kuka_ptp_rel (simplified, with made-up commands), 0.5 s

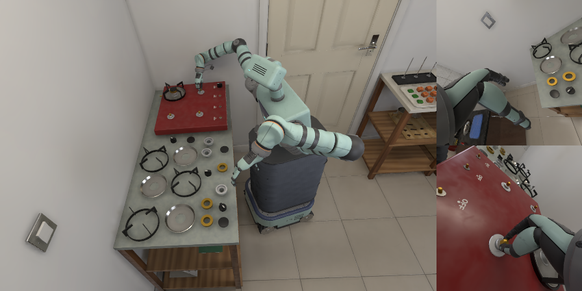R joints 71 118 -90 82 -42 74 66, 382 -580 86, -1 -1 -100, 64 77 -1, 3, tips 13 28 104, 13 49 106, 5 38 53. L joints 62 134 -19 106 144 -94 59, 399 426 385, 0 0 -100, -97 -26 0, 81, tips 13 10 103, 18 -89 104, 3 -90 105. Torso joints 156. Base. Camera 565 926 1118, -11 -67 -73, -96 26 -9

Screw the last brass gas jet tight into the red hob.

R: PTP_REL {A1 -1.58, A2 8.04, A3 -0.16, A4 14.45, A5 3.20, A6 -28.77, A7 38.04}
R: GRIP(0.0)
R: SET_thumb({thumb_x -1.6, thumb_y -10.6, thumb_z 2.9})
R: SET_index({index_x -1.5, index_y 10.8, index_z 3.6})
L: PTP_REL {A1 -0.14, A2 -0.05, A3 0.15, A4 -0.04, A5 -0.02, A6 -0.03, A7 0.05}
